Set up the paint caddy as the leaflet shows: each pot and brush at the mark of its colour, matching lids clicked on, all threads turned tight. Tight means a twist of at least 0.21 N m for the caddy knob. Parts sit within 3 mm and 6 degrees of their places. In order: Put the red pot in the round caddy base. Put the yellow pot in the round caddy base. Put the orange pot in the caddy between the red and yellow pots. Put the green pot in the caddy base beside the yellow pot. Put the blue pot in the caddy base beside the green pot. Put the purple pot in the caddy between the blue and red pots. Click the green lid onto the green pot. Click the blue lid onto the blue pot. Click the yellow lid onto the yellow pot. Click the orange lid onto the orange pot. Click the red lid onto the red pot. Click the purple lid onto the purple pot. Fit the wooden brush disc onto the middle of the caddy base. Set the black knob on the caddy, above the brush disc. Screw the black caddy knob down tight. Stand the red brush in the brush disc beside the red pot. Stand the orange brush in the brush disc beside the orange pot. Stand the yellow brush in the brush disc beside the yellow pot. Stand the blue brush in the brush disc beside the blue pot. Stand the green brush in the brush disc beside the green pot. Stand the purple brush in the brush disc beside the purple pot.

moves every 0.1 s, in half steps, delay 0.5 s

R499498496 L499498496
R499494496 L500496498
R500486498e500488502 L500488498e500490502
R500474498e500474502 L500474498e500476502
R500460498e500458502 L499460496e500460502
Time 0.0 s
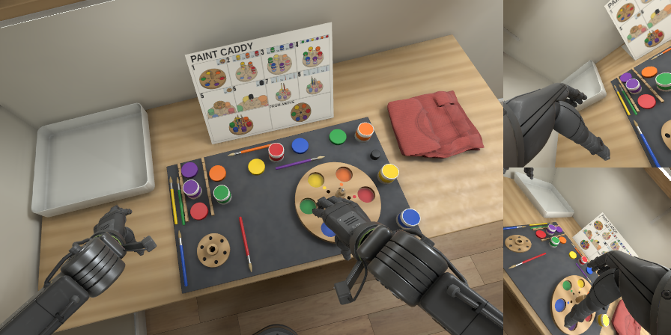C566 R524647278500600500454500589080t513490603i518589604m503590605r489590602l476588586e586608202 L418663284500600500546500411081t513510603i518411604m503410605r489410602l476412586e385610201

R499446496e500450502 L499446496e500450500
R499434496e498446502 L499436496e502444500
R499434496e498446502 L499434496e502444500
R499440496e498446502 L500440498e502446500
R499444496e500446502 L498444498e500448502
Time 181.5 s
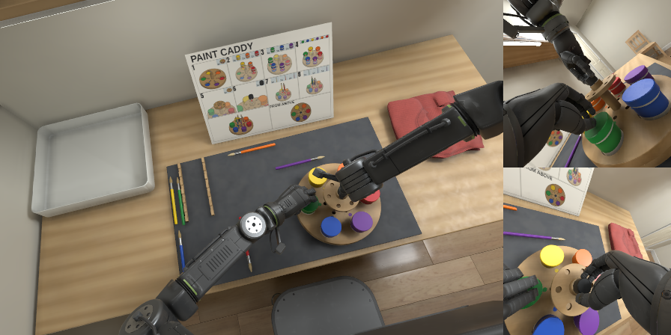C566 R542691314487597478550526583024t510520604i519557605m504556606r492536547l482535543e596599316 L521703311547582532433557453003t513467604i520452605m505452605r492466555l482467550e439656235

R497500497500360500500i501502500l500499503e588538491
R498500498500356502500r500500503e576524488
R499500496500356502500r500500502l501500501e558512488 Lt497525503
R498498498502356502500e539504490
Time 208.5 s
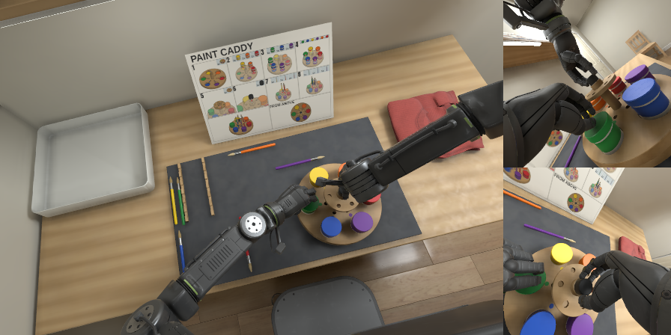C566 R542691314495597474522526594026t505519603i522554604m503561605r492534548l482534544e599599316 L521703311548582532433558453003t513467603i520452605m505452605r492466555l482467550e440656234

Rt501501500 Lt498528503
Rr499500501l500500501
Rl500500501 Lt498527503
Rt501505500i500494499m500495500r500500501
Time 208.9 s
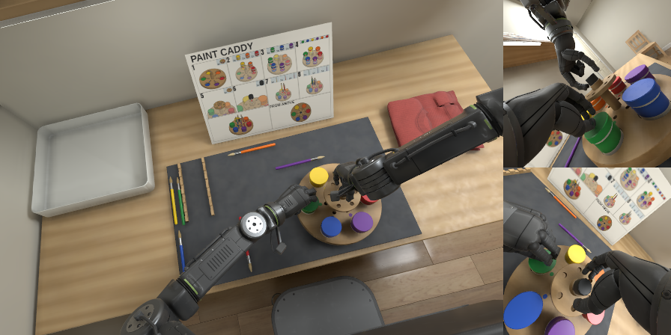C566 R542691314507596475479526594043t511511604i520566605m505567605r492533553l482533548e606601315 L521703311547582532433557453004t512468603i520452605m505452605r492466555l482467550e439657234

Rt500511500i500488499m500489500 Lt498526503
R500500500500502500500t500511500i500488500m500488500
R500500500500504500500t500510500i500496500m500495500 Lt498525504
Rt501500500
R500500500500504500500t502517495i499493498m500492497r500500499l500500499 Lt499524504
R500500500500514500500t504533486i498484494m499484492r500500497l501500498
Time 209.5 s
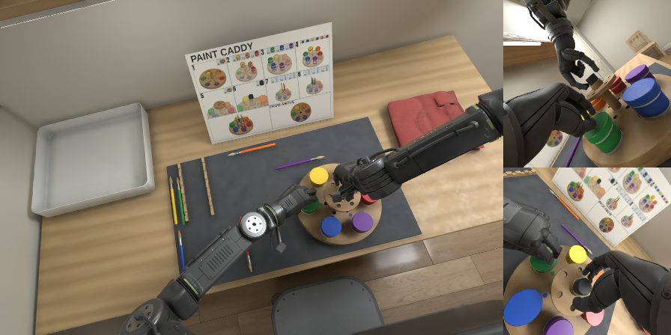C566 R542691314507596475477526594038t512514604i520564605m505565605r491534555l482533550e607601315 L521703311548582532433558453004t513468603i520452605m505452605r492466555l482467550e439657235

R502500500500534500500t506542477i497478491m499479489
R502500500500560500500i497480491r500500497l501500498
R504500501500584500500t508542476i496479491m501477489l500500498e472512506
R504498501500594500500i496478491m505480490r500500498l500500498e454492504 Lt498525503
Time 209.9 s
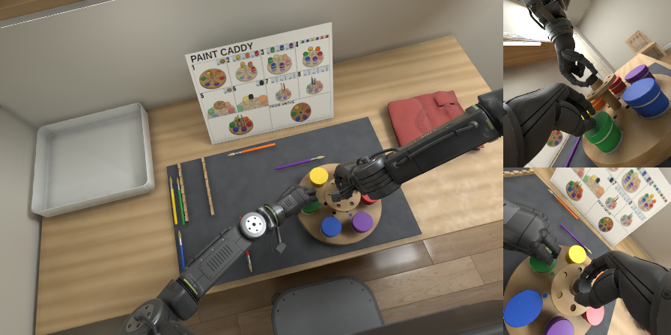C566 R542691314506596474479526594024t512520605i520556605m505557606r492534556l482533550e607601315 L521703311547582532433558453003t513467603i520452605m505452605r492466555l482467550e439657235

R504500501500592500500t512539478i495479491r500500498l500500498e446476504
R502500500500572500500t513536482i495481492m503481491r500500498
R502500500498544500500t516531486i494485494m502483493r500500498l500501498 Lt498525503
Rt517526490i493488495m500485495r500501498
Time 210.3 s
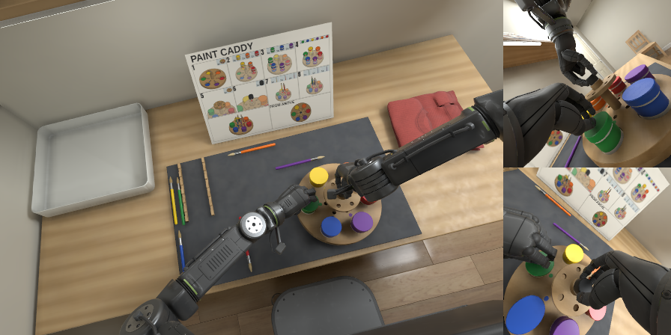C566 R542691314502596474495526596018t509523604i521553605m499553604r492534553l483533548e606603315 L521703311547582532433558453003t513467603i520452605m505452605r492466555l482467550e439657235

Rt518522492i497488495m497487495 Lt499525503
Rt519521493i498489496m498488496l500501499 Lt499524503
Rt518521493r499501499
Rt513516496i498492498m499491497 Lt499529503i500496500m500496500
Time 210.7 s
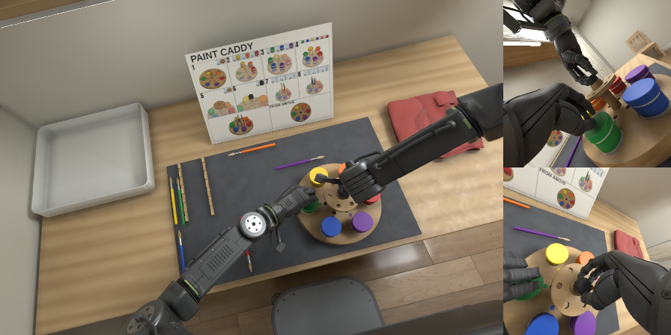C566 R543691314489597477543525587016t503524603i525551605m505556605r492533550l482533545e598601316 L521703311548582532433558453003t513467603i520452605m505452605r492466555l482467550e440656234

R498498500t503506499i499497499m500497499r501500500 Lt499532502i500493500m500493500
Rt498500500i499500500m500501500r501499501l500499501 Lt499534502
R498496500t498499500i500501500m500502500 Lt499535501
Ri500502500m500502500 Lt499535501
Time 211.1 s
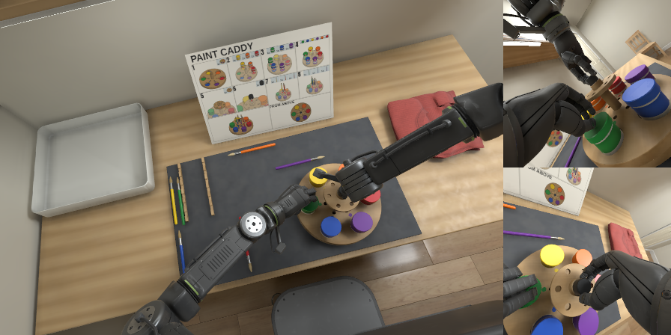C566 R543691314487597478550526583019t505522603i520553605m507555605r492534548l482534544e598601316 L521703311547582532433557453003t512468603i520452605m505452605r492466555l482467550e440656234

R500496500t500499500i500502500m501503500 L499512496t499536501
R500494500t502495500i500505500m500505500r500500501 L497508495
R500486500t505489500i500511500m500510500r499500503l501499503e494480499 L493498492t499536501
R500476498t506492500i500509500m499507500r499499503e492464498 L488484489
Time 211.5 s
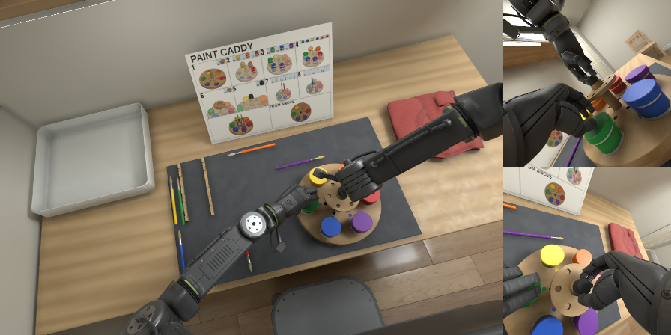C566 R543691314487597477550526583022t506521604i521554605m506556605r492534548l482534543e598601316 L521703311547582533433558453011t513469603i520446605m505446605r492466555l482467550e440656234

R500466498t505497500r500499503l500500502e493454496 L477462483499502504500t499533500
R498460498r500500502l500500501e497456495 L464446476498504508500
R500470498r500500502l500500501 L440454464495510515500t499514499
Rt501501500l500500501 L420470454489516524500t500484502
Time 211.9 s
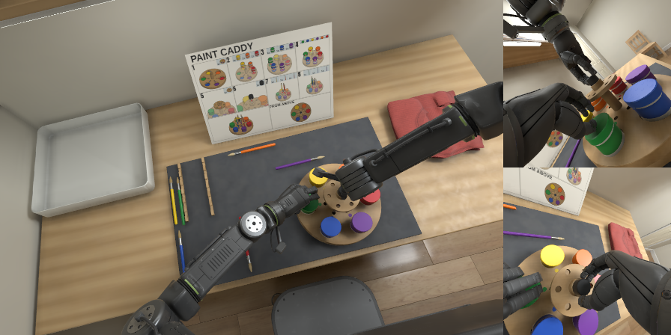C566 R542690314487596477550526582028t505518604i520558605m507560605r493534549l482534544e598601316 L521703312548582533433558453014t513471602i520445605m505445605r492466555l482467550e440656234

Ri499500500r500500502l500500501 L409494449485522531500t501475501
R500498498l500500501 L409508449484524535500t501477500
Rl500500501 L412518454484526535500t501487499e472442488
Rr500501501l500500502 L416524455482526537500t500494499
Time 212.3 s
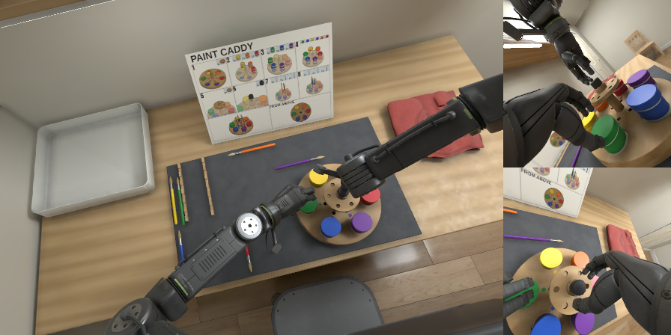C566 R542686314487596477550526582043t511511604i521566605m506567605r492533553l482533547e597594316 L517698309546583532431556454045t512502604i520445605m505445605r492466555l482467550e434649235

L417528457482524537500
L417532457484524537500
L419536458484522535500
L425540459485522531500
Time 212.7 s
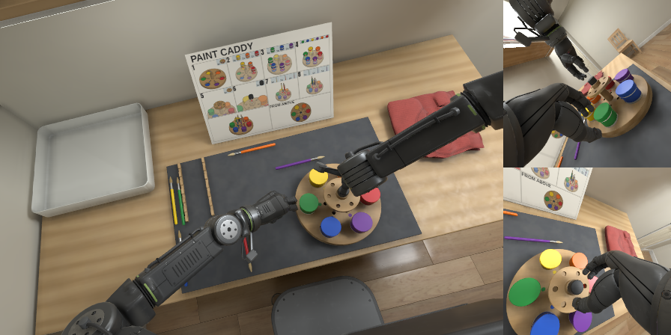C566 R542684314487596477550526582042t512512604i520567605m506567605r492533555l482533548e597592315 L503695301535591522419541458026t513483605i520445605m505445605r492466555l482467550e424635232

L438542466488516526500
L455544474492512519500
L473540484495508511500
L490530492
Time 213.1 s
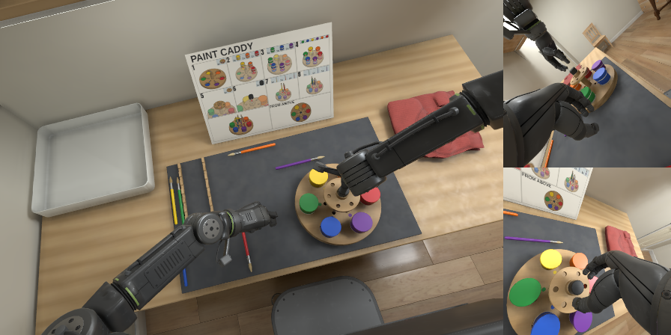C566 R542684314487596477550526582042t512512604i520567605m506567605r492534556l482533550e597592315 L488700294517598509407519468020t513477604i520445605m505445605r492466555l482467550e421628230

L498518498
L500508498
hold
hold
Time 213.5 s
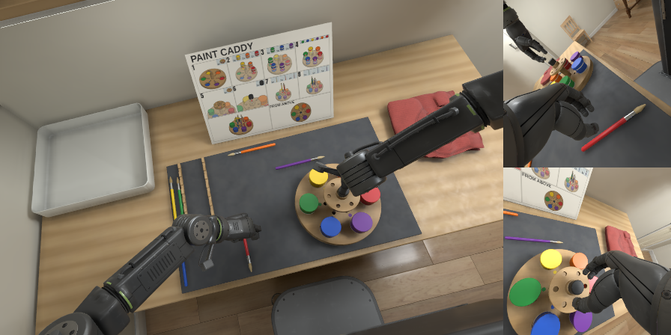C566 R542684314487596477550526582042t512512604i520567605m506567605r492534556l482533550e597592315 L476708287502600501403502477020t513477604i520445605m505445605r492466555l482467550e420627229

hold
hold
hold
R505498497
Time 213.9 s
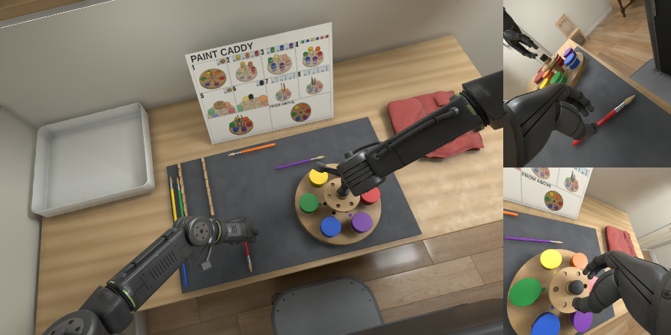C566 R542684314487596477550526582042t512512604i520567605m506567605r492534556l482533550e597592315 L475712287500600500402500479020t513477604i520445605m505445605r492466555l482467550e421628230

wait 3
L502510500
L502520500
L502530500
L502532500500498502500
R502500498 L502528498
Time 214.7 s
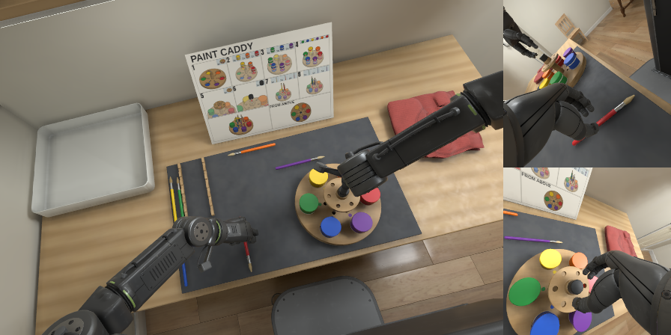C566 R542683314487596477550526582042t512512604i520567605m506567605r492534556l482533550e597592315 L474712286500600500402500479020t513477604i520445605m505445605r492466555l482467550e421628230

L502522498
L502512498
hold
hold
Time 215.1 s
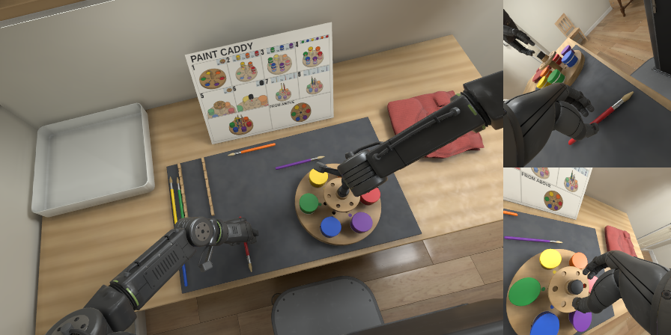C566 R542683314487596477550526582042t512512604i520567605m506567605r492534556l482533550e597592315 L474716287500600500402500479020t513477604i520445605m505445605r492466555l482467550e422630231

Rt500502500i500498500m500498500 L500500498500500500500t500498500i500503500m500503500
Rt501505500m500497499r500500499l500500499 Lt500496500i500505500m500505500
Rt500502500m500498500r499500500 Lm500505500
Lt500496500i500505500m500505500
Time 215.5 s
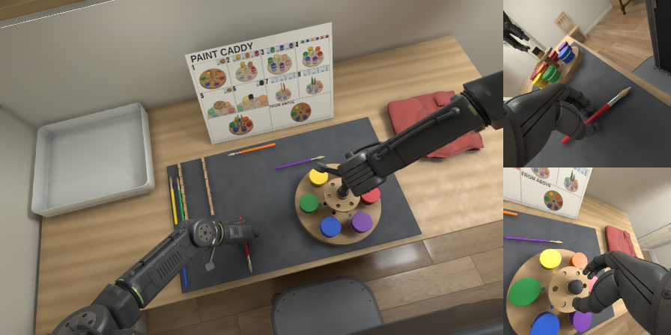C566 R542684314487596477550526582042t512512604i520567605m506567605r492534556l482533550e597592315 L474719287500600500402500478020t513477604i520445605m505445605r492466555l482467550e423632232

Rl501500500 Lt500496500i500505500m500505500
Lt500495500i500505500m500505500
Rr501500500 Lt500495500i500506500m500505500
Lt500499500m500501500
Lt500494498i499502499m500502499
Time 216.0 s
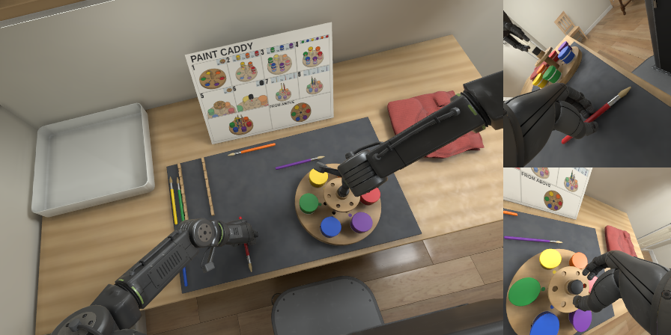C566 R542684314487596477550526582037t513515604i520565605m506565605r492534555l482533550e597592315 L474719287500600500402500478014t513474604i520448605m505448605r492466555l482467550e423632232

Lt501492497i498502498m500503498r500500498l500500498
R500498498502498500500
R500492498503492503500 L502492498r500500497l501500498
R501486496507482504500 L502480498l501499498
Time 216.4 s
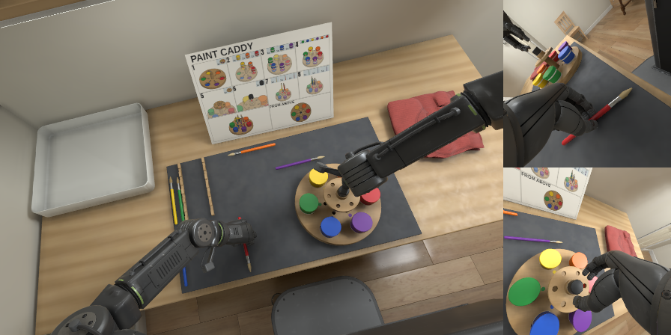C566 R542684314487596477550526582037t512514604i520565605m506564605r491534556l482533550e597592315 L474719287500600500402500478006t513472605i521453606m505453606r492466555l482467550e423632232

R501476494513468507500 L508464502495496497500
R500470492518454510500 L517450508489490493500t500494498r499500498l500500498e494480509
R500464490524442513500 L535442518478482489500
R500460490527434516500e539468488 L549438527469474483500
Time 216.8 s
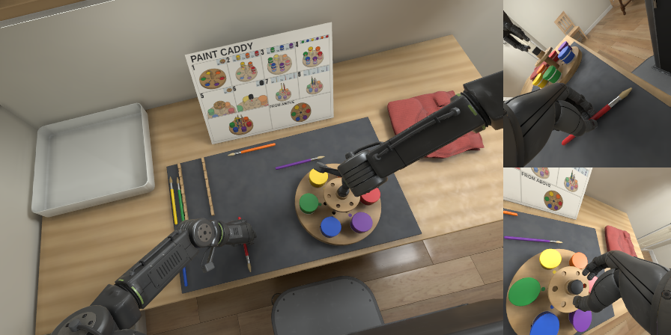C566 R542684314487596477550526583037t512514604i520565605m506564605r492534556l482533550e597592315 L474719287500600500402500478005t513471605i520454605m505454605r492466554l482467548e423632232

R500460490529428517500e560484489 L566436537460466479500
R500462490531424517500e579504487 L575436541451458473500
R500464490531424517500e602532484 L580438544445454471500i500503499r500499499l500499499
R500466490531424517500e620552475 L580442544443452469500
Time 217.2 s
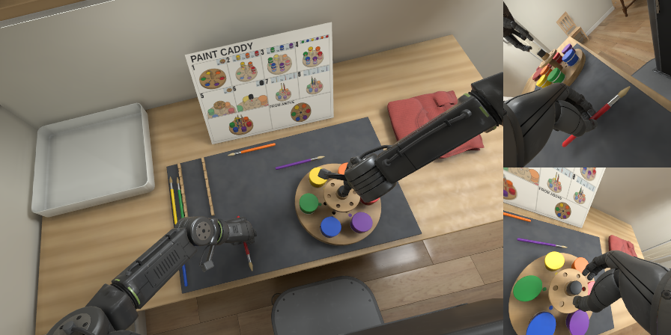C566 R542680314487597481535522591037t512514604i520565605m506564605r492534556l482533550e599589315 L475714287501600497403501476005t513471604i520453605m505454605r492466551l482466546e422630231

R500466490531424519500e625560464 L580446544443452469500
R502468490533424520500e627564452 L581448542443450469500
R502466492533426520500e616554446 L581448542443450469500
R503466495533426518500e596534446 L581448541443450469500
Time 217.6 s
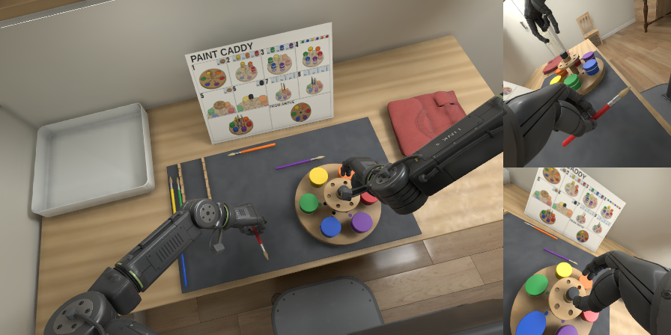C566 R541674313484598492493507600037t512514604i520565605m506564605r492534556l482533550e609586313 L485704292515596477409504458005t513471604i520453605m505454605r491466550l482467545e423629238

R501464494533426518500 L579450540447454472500
R499462494531426517500 L576454537455460474500
R497464493527430516500 L567460531464468480500
R495466493525436516500 L556466525473476484500
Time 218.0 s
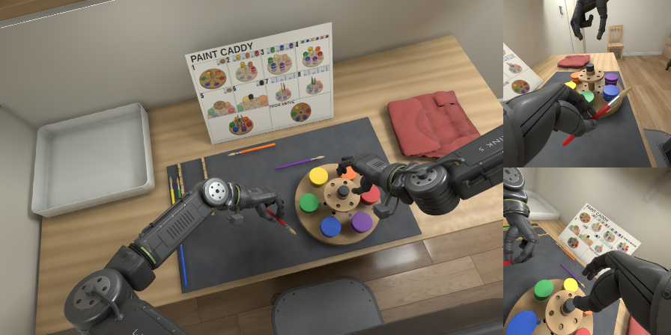C566 R541668312475597500450487586037t512514604i520565605m506564605r492534556l482533550e629594308 L500694299541579454426500433005t513471604i520453605m505454605r491466549l482466545e428632247

R492472492520446513500 L541474517484484490500
R487480493516458510500 L528480510491490494500
R485494495509474506500 L515488505
R486506497
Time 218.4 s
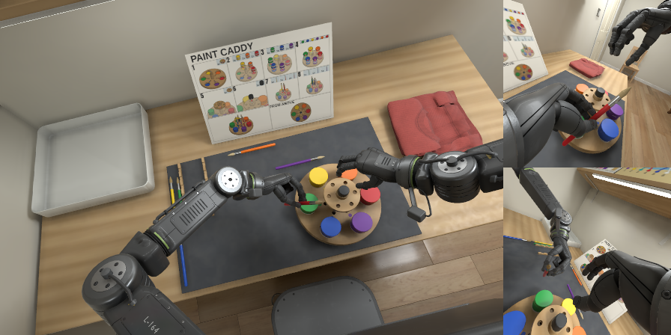C566 R540662311465593506421467552037t512514604i520565605m506564605r492534556l482533550e643598300 L514684306566554448445487417005t513471604i520453605m505454605r491465549l482466545e432634253

R490510498 L502498498
R496506499
hold
hold
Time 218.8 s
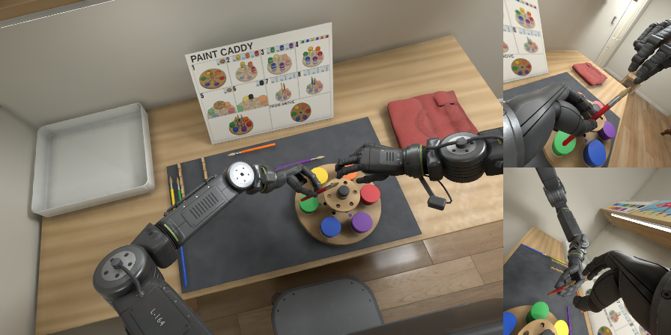C566 R539657310456590505412456518037t512514604i520565605m506564605r492534556l482533550e645596297 L523679310576542450454480414005t513471604i520453605m505454605r491465549l482466545e435634256

hold
hold
hold
R498498498
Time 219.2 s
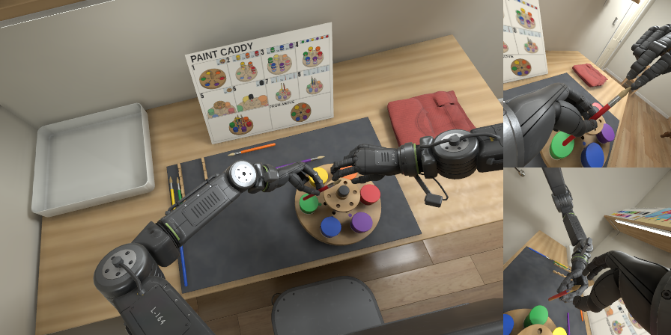C566 R537658310454589504412454513037t512514604i520565605m506564605r492534556l482533550e644598298 L524679311576541450454479413005t513471604i520453605m505454605r491465549l482466545e435634257

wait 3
R493508496498498500500t500502500i500497500m500497500
R485518495t500504500i500495500m500495500
R479530495t500504500i500495500m500495500
R476536497t500504500i500495500m500494500
R480536498t500503500i500495500m500494500
R484530498500500502500t500503500i500495500m500494500
R490520498t500503500i500495500m500494500
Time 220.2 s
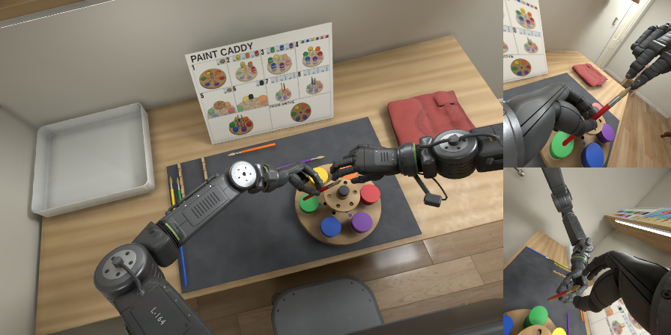C566 R536658310454589503412454513036t512515604i520564605m506564605r492534556l482533550e643598299 L524679311576541450454479413005t513471604i520453605m505454605r491465549l482466545e435634257

R493512496t500504500i500495500m500494500
R497506497500500500500t500504500i500494500m500494500
Rt500504500i500494500m500494500
Rt500504501i500494500m500494500
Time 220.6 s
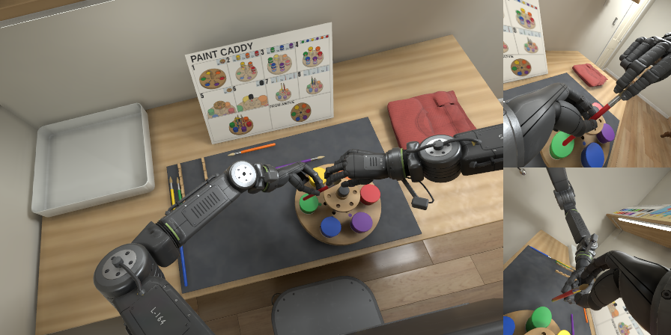C566 R532664309455589502412455513025t512519604i520557605m506556606r492534556l482533550e640603302 L524679311576541450454479413005t513471604i520453605m505454605r491465549l482466545e435634257

Rt500504500i500494499m500495499
Rt500505500i500494500
Rt500503499i500498500
Rt500506498i500499499m499497498r500500499l500500499
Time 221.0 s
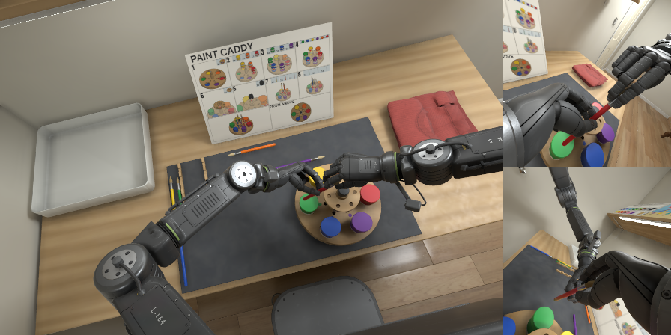C566 R531667309454589502412454513014t513523604i520551606m506549606r492534556l482533550e639607302 L524679311576541450454479413005t513471604i520453605m505454605r491465549l482466545e435634257

Rr500500497l500500498
Rt500506499i499498499m499496499
Rt500505499r500500498l500500498
Rr499501498l500501499
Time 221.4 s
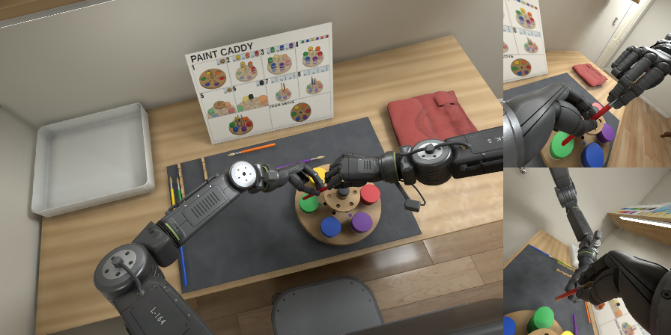C566 R531667309454589502412454513004t513527605i520544605m506544606r492534556l482533550e639607303 L524679311576541450454479413005t513471604i520453605m505454605r491465549l482466545e435634257

hold
Lt500497499i500501500m500502499
Lt499500500i500501500m500501500
L498498500t500501500i500499500m500499500
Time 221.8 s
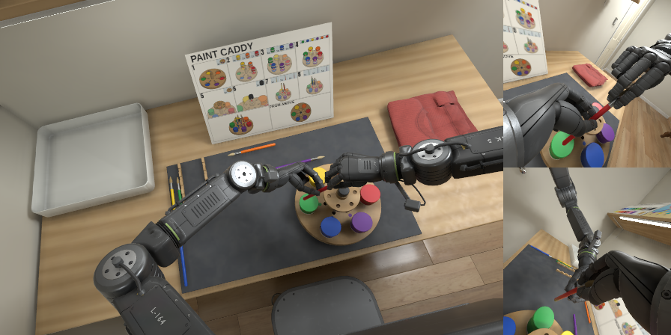C566 R531667309454589502412454513002t513529604i520543605m505543606r492534553l482533548e639607303 L524679311576541450454479413005t513471604i520453605m505454605r491465549l482466545e435634257

Lt500501500i500498500m500498500
L491494504t500502500i500497500m500497500
L481488510t500506500i500493500m500492500r500500502l500500501e497488505
L471486520501498504500t500505500i500493500l500501503
L459488530504496511500t500503500
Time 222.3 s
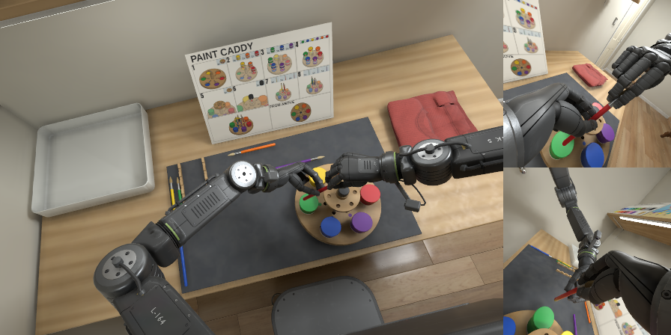C566 R531667309454589502412454513001t513529605i519543605m505543606r491535552l482534547e639607303 L524679311576541450454479413006t513472604i520453606m506453606r491465549l482466545e435634257

R502492498498502498500 L457502536506492520500r500500502l500500502
R504478499497508493500 L463518537508488528500l500500501
R512462501495516485500 L472532535511486533500r500500502l500500501
R527450506493526476500t499505498l500500499 L479536530511484533500l500500501
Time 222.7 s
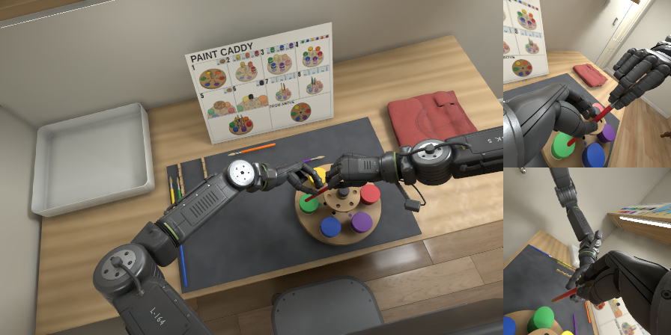C566 R531667309454589502412454513001t513529605i519543605m505542606r491535552l482534547e639607303 L522678312576541450454479413013t512474605i520450606m506449606r491466550l482466545e435634257

R545446510489538465500m500496498r500500499e473348492 L484534527510486529500r500500502l501500501
R562446516487548456500t499506498e466332476 L487530524509488525500
R571460520488552452500r500500499e464348467 L489526520506492520500
R575482523488550452500l501500499e468390470 L491522514505494513500r500501501l500500501
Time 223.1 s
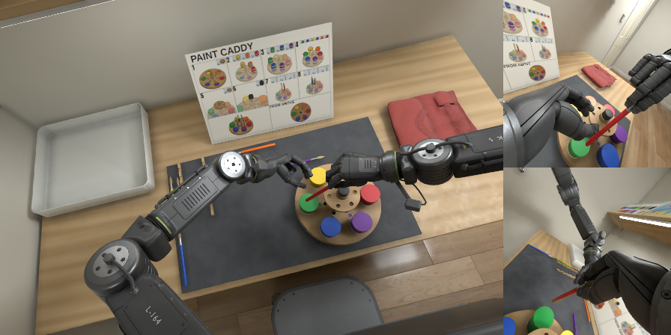C566 R531666309455589502412456514001t513529605i519543605m505542606r491535552l482534547e638605303 L515678318574550454460478411020t512477605i520444606m506445606r491466552l481466548e433629258

R564508518488542461500e476444487 L493516511
R543532511490532469500e481496510 Ll500501501
R521542505494520480500e487528522
R508538500e495538521
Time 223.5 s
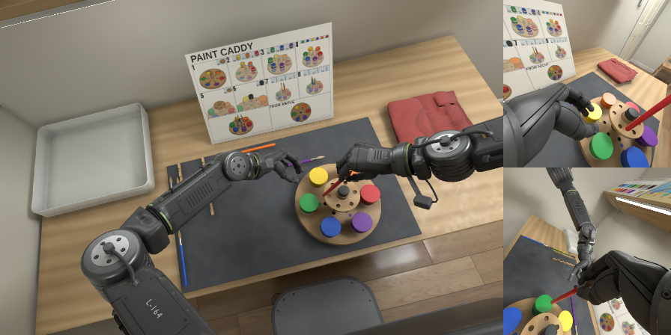C566 R538657311472596503410472534001t513529604i519543605m505542606r491535551l482534546e635583302 L512685323567564463471477407021t512477605i520444606m506445606r492466554l482466549e434625262

R503526497e499532514
R501512496e500520508
hold
hold
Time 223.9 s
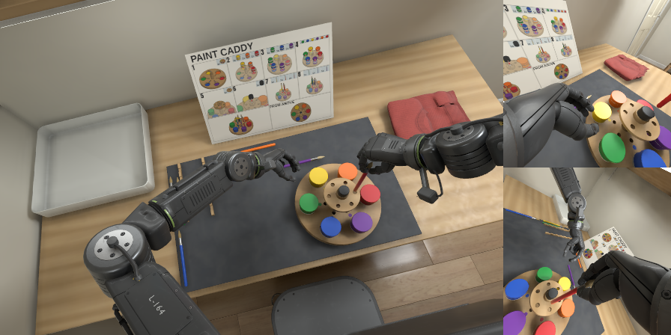C566 R549657314495600501418495557001t513529604i519543605m505542606r491535550l482534545e632571298 L510688326564569466475477406021t512477605i520444606m506445606r492467555l482467550e435624264

Rt498506499r500501499
hold
hold
hold
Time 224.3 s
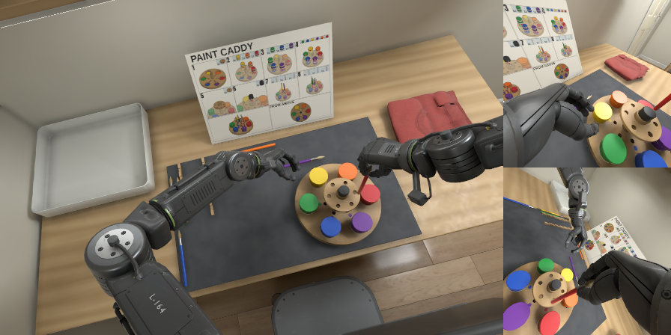C566 R550663315500600500421500561001t513529604i519543605m505542606r491535550l482534545e632577301 L510688326564569466475477406021t512477605i520444606m506445606r492467556l482467550e435624264

R500502498504500501500
R500506498507500504500e518532502
R500508498511500507500e524546501
R502510498511500507500e527550500
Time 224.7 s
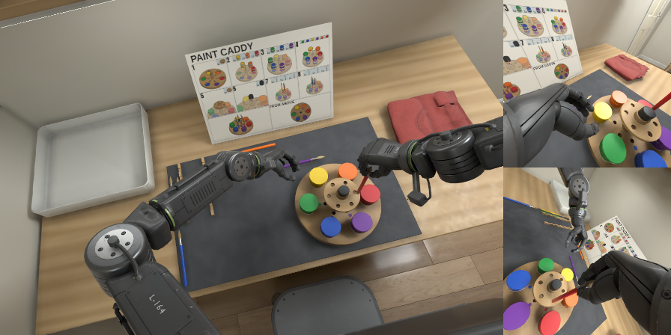C566 R550663315500600500421500561001t512529605i519543605m505542606r492535550l482534545e632577301 L510689326564569466475477406021t512477605i520444606m506445606r492467556l482467550e435624264

R502510498e520540500
R502510498e512534501
R500512498e510528502
R500512498e508528502
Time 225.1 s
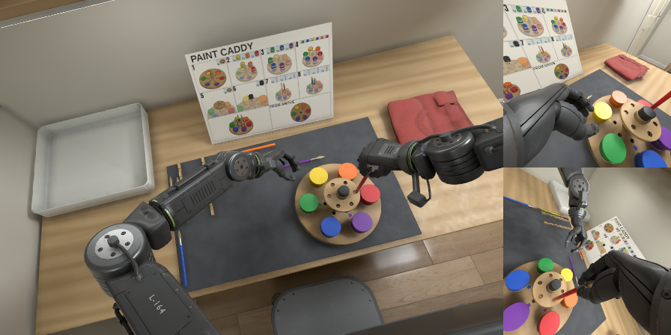C566 R550663315499600502421498561001t512529605i519543605m505542606r492535550l482534545e633579302 L510688326564569466475477406021t512477605i520444606m506445606r492467556l482467550e435624264

R500514498e508528502
R500514498e503524503
R500512498e502520502
Re500512502
